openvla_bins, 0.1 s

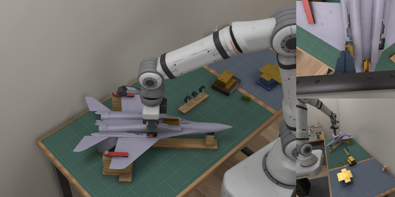R 12 87 1275, 1 70 72, 5 -72 69, 0. Camera 1131, 0 -70 -72

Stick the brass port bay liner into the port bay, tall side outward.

128 130 130 128 128 128 0
